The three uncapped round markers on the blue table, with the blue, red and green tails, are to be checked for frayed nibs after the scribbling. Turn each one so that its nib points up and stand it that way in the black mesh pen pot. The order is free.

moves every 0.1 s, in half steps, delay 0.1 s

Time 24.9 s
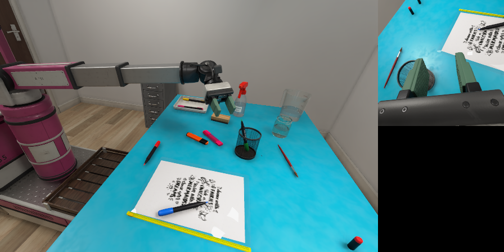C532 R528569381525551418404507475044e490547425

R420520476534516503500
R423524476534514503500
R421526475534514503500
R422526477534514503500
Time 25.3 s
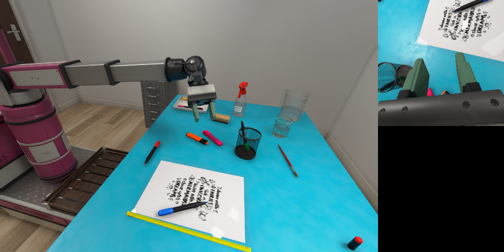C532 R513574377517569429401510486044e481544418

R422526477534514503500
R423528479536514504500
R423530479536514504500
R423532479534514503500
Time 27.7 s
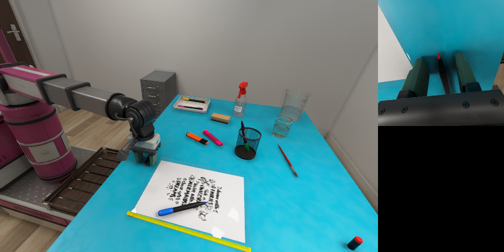C532 R464613368499600500403499525044e443565381

hold
R500498500500500500460
R500498500500500500460
R500498500500500500460
R500500500500500500460
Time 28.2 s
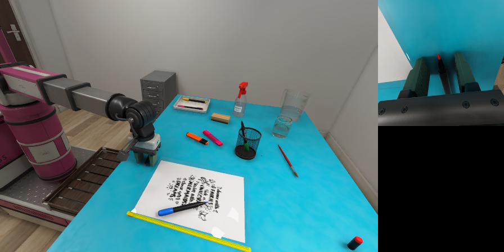C532 R464613368499600500403499525027e443566381

R500500500500500500488
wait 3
R500478500494500501500
R503454499488500504500
R511430498478500507500
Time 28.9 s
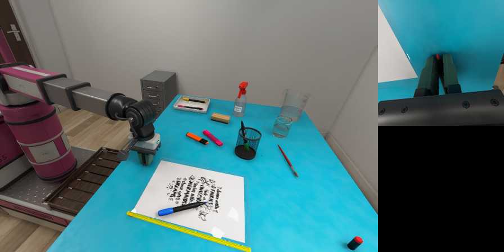C532 R464611368499600497403499525012e444562382

R521416497471500507500
R533408497468500508500
R543404500469500511500
R554406502469500511500
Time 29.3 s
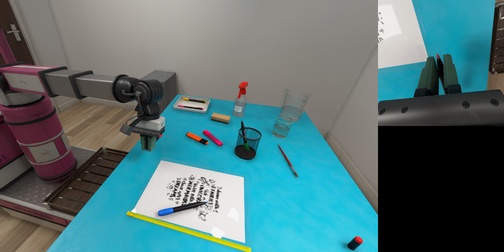C532 R470593368493597477403499525012e453546391

R563414503467500510500
R570420503467500510500
R576424504469500511500
R582428506469498511500
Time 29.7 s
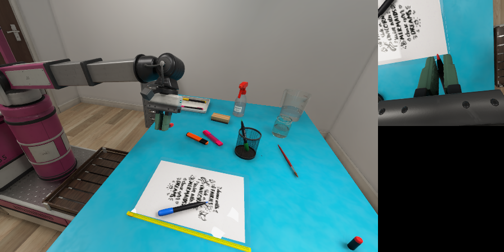C532 R481576368486589458403497526012e466537398

R585434505467498510500
R588440507467500510500
R591444507468500508500
R594448506468500508500
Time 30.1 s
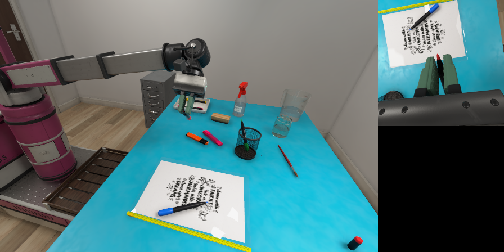C532 R500562369479576438404495526012e486530407

R595452507469500511500
R599458510469498511500
R600462508467498510500
R601468511467500510500
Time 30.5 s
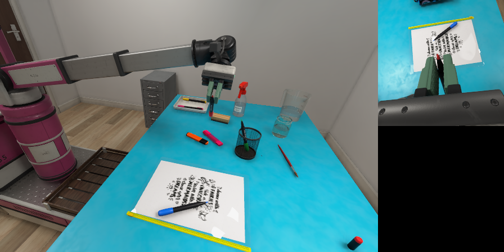C532 R523551371474555421404494527012e515529417

R602472509467500510500
R603476510470498509500
R601482511470498509500
R592490510467500510500
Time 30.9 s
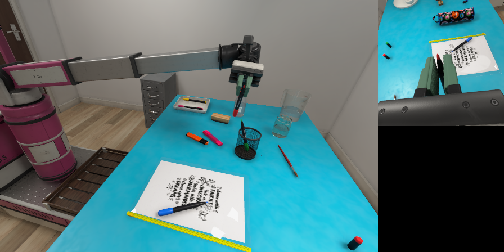C532 R543545373471536411404494528012e532532421

R580496509467500510500
R561498506473500509500
R541500503478500507500
R521498501488500504500
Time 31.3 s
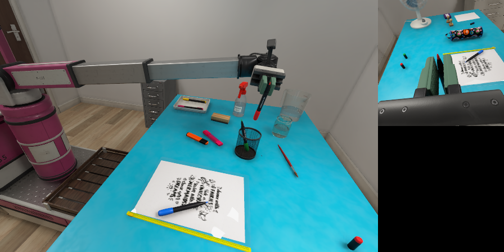C532 R560544375470513406405493530012e550541425

hold
hold
R498500499
hold
hold
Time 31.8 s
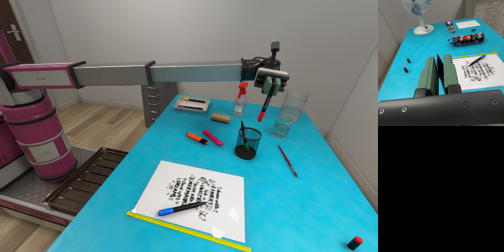C532 R563545375469507405405493530012e553544426

hold
R498498499
hold
R499498497
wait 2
R499522502
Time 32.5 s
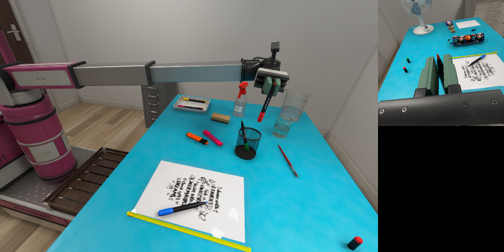C532 R562545375469507405405493530012e553544425

R498550503
R498576506498498499500
R497590508
R496598509500500500500
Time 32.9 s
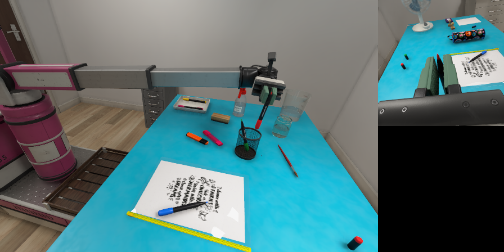C532 R562554375470507405405493530012e552553426

R496598509
R496584509
R496566507
R498546503500500500500
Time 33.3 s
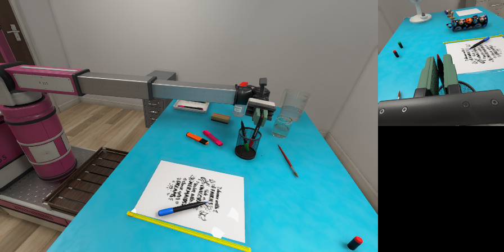C532 R561575377470506405405493530012e551572428

R499530502
R499514502
R499506502
R500502500
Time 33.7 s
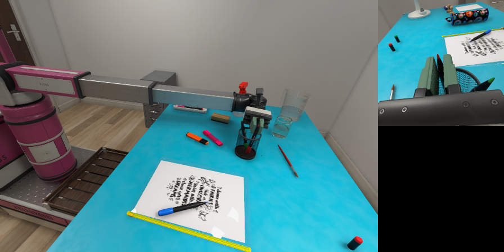C532 R561583378470506405405493530012e551579429

R500500500500500500516
hold
hold
hold
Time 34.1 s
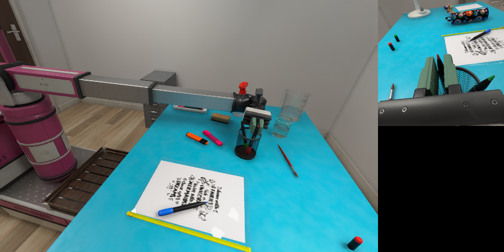C532 R561583378470506405405494530026e551580429

hold
hold
hold
R501480506501500498500
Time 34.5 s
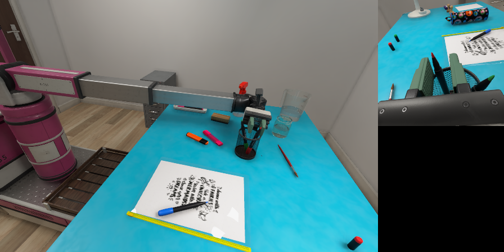C532 R561583378470506405405493530028e551580429

R504458512501500496500
R503444514500500486500
R501442510502502475500
R498442503502504463500
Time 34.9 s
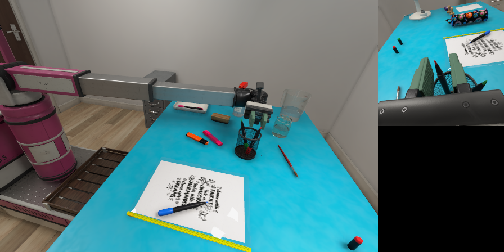C532 R562576380470508405404498530028e551572431

R496442499503504452516
R492442495504508443500
R488446490505510437500
R483450482505514434500
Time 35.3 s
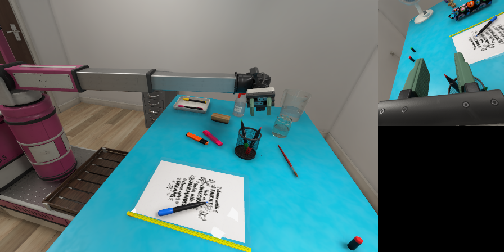C532 R561564381471520406411530533044e550556430

R478454476506516432500
R475458469505520434500
R471464464507522435500
R469472460505526437500
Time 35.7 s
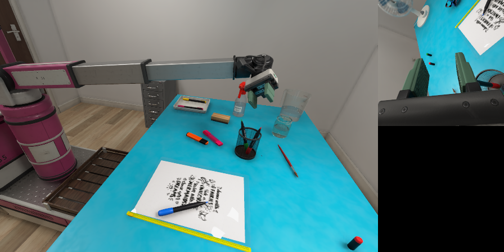C532 R556554376475537410440567544044e544540424

R467480459507528438500
R465486458509532439500
R465494455508534441500
R465500455507536442500
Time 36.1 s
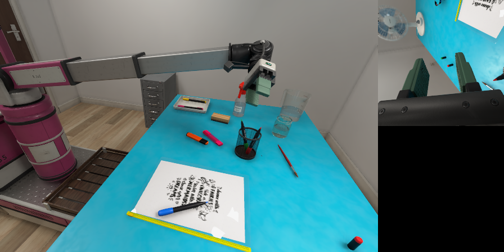C532 R548550366478554419493582557044e534527410

R463504454508538443500
R464508457509542446500
R464514457511544447500
R465518458511546450500
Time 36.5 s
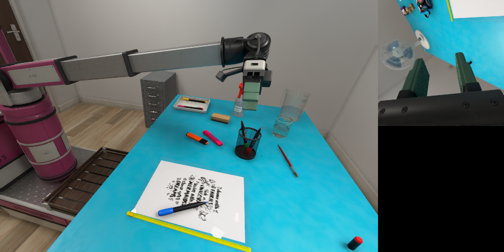C532 R541551358480565427537574556044e527524400

R465522458510548452500
R467526459511550454500
R469528460511550454500
R469530463511552457500
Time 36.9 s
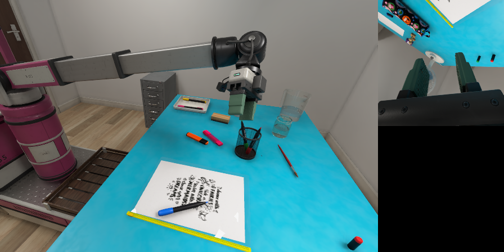C532 R533556349483577439577549540044e519523387

R470534466513556461500
R472536465515558462500
R473538468514558464500
R473540468513558465500
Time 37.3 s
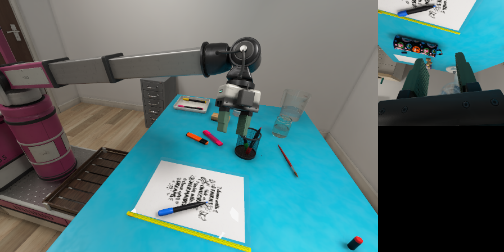C532 R527564341486587453598519506044e511526374

R475542472514558468500
R477544473516560472500
R479546477516562475500
R479548477517564478500
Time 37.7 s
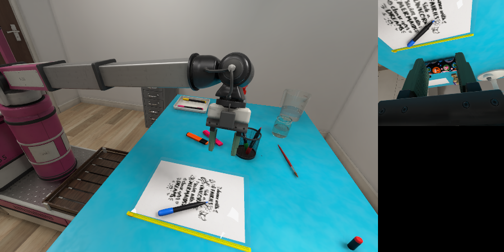C532 R521573335490594468593497464044e504531361

R480550480519564479500
R483550482519564482500
R485550483520562484500
R485552486518556488500
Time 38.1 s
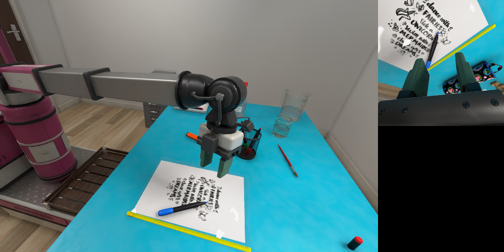C532 R517584330495599485565492424044e498540350

R485552486515550491500
R490544489513538494500
R494534494509526497500
R497520498504514498500
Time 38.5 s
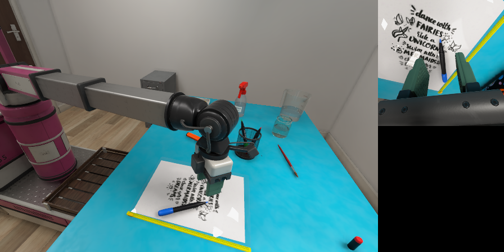C532 R514596327499600498533499406044e494549341

hold
hold
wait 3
R502496501
hold
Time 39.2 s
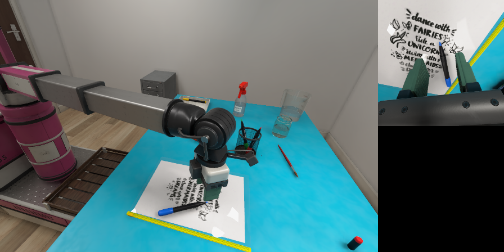C532 R514598327500600500527500404044e493552340

hold
hold
R489520498
R479540496
R482552495
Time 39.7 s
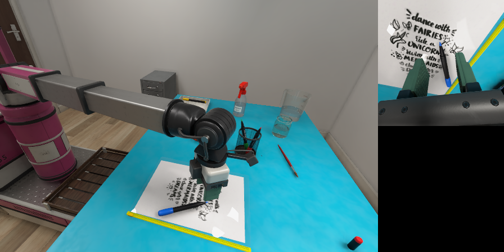C532 R513601327500600500527500404044e491555340

R491552499
R497544501
R499528502
R500516500
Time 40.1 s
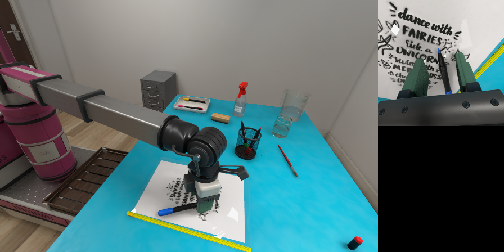C532 R511611326500600500527500404044e490563340

R500508500
hold
R500500500500500500460
R500498500500500500460
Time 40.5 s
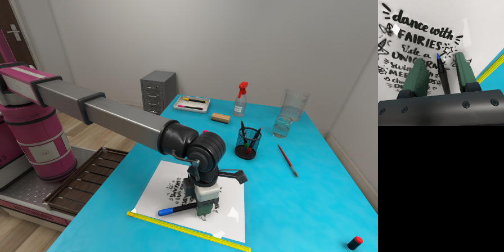C532 R510613326500600500527500404044e489565340

R502498501500500500460
R501498503500500500464
hold
R500498500
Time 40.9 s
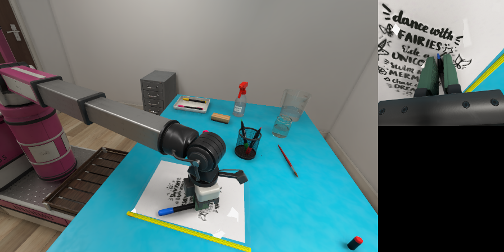C532 R511613326500600500527500404012e490565340

hold
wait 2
R501478503502498497500
R502454504505496489500
R507436507510496480500
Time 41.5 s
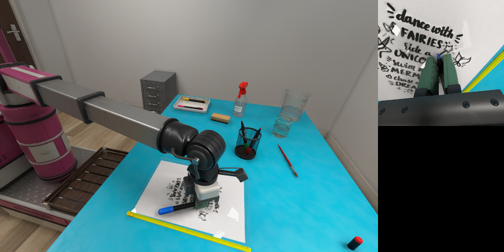C532 R511610326502600501528501404012e489564340

R511426512514496475500
R515422517515494469500
R517422521517492466500
R519422522517492466500
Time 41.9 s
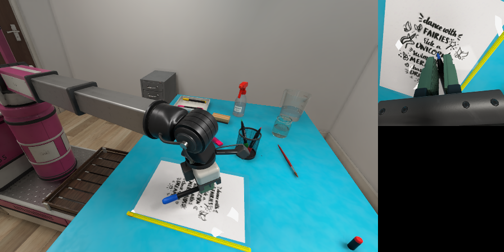C532 R514593330525596513533505406012e481549337

R521426526517492466500
R524428532517492466500
R526428536517492466500
R529430540519492464500
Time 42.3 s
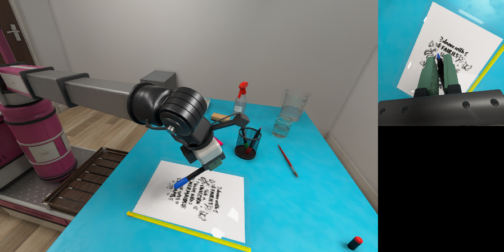C532 R518579335544586525540507408012e477541337

R530432541519494464500
R533436545517494466500
R533438548517492466500
R534442551517492466500
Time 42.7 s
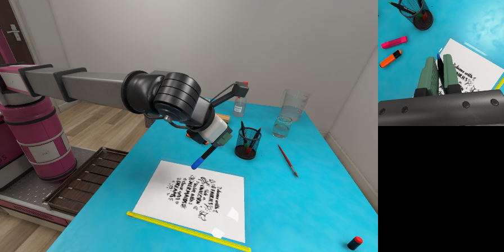C532 R525565344563568538546507412012e474536340

R535444552517492466500
R536448555519492464500
R538452556520492465500
R539456557519492467500
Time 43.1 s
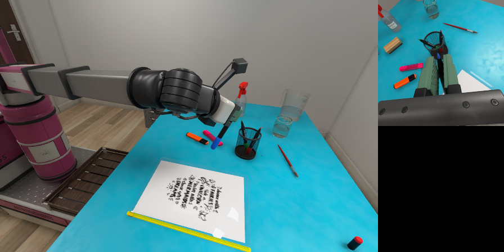C532 R534552357576541551554505416012e476536346

R540460560517492466500
R541466562517494466500
R539472564517494466500
R541480565517492466500
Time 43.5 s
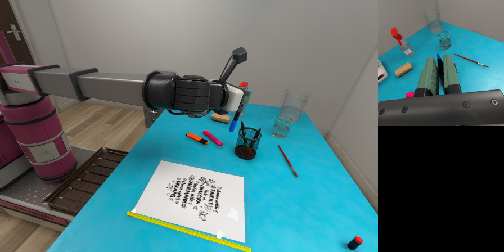C532 R542546369580518558558502419012e481540352

R541488562517492466500
R532496550514494471500
R522500536513496477500
R511502517
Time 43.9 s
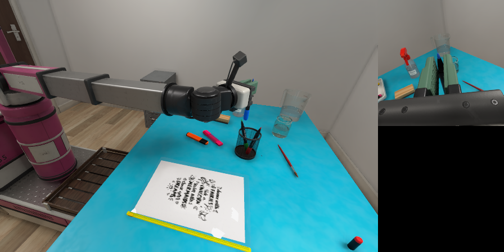C532 R549544380578493562562497422012e489549361

R503500507502498497500
hold
R500498500
R500502500
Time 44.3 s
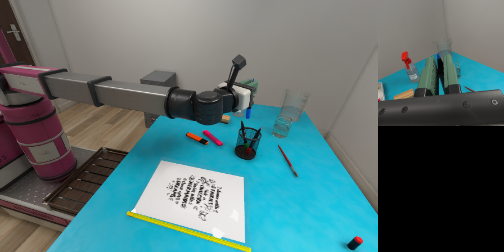C532 R550544382577488563563497422012e491552363

R500522500
R502548501
R503574502
R507592504
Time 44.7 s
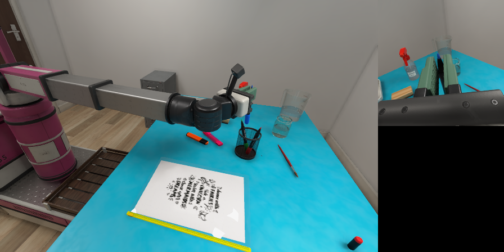C532 R550551382577488563563496422012e491557363

R509600504
R509600504
R509584504
R508568503
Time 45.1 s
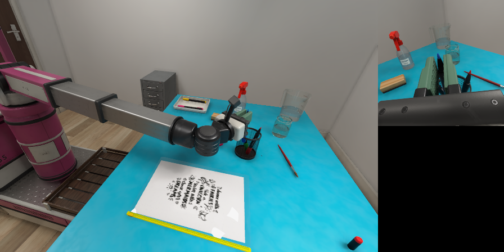C532 R552575383577488563563497422012e493580364

R506546502
R503528502
R502516501
R500508500
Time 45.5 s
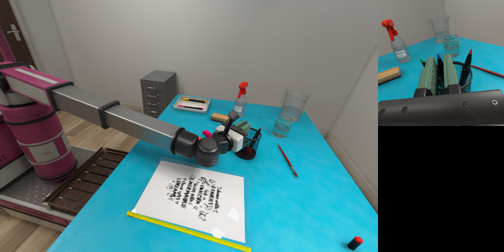C532 R553582383577489563563497423012e494586364

R500502500
R500500500500500500516
hold
hold
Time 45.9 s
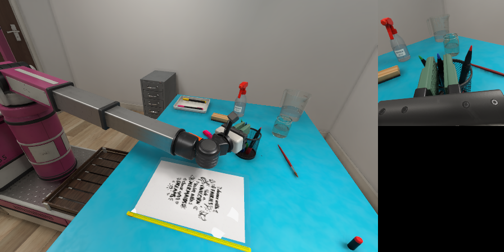C532 R553583383577489563563497423020e494587364

hold
hold
hold
hold
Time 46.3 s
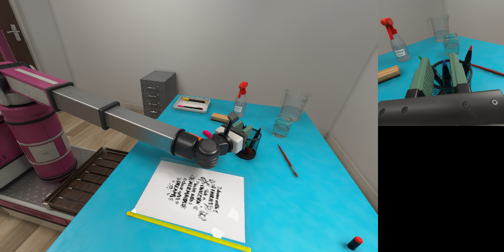C532 R553583383577489563563497423028e494587364

R497478498
R493456493
R486438488
R481430485500500500540
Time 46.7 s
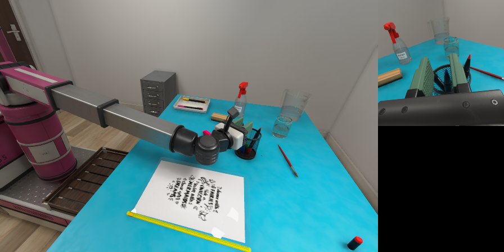C532 R552577382577489563563497422028e493583363

R477430480498500499540
R471432474500500500540
R466434471500500500534
R464440472
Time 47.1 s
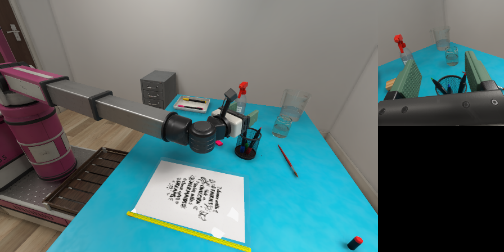C532 R546561376577489563563496422094e486567358

R467450474
R474464478
R485480486
hold
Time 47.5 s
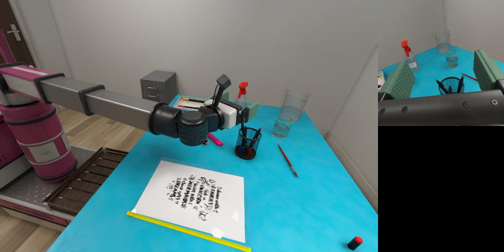C532 R540553372577489563563496422094e481560354

hold
hold
hold
hold
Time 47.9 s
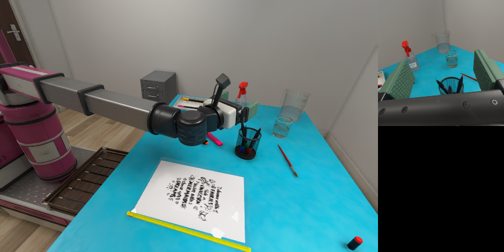C532 R540553372577489563563496422094e481560354

hold
hold
hold
hold
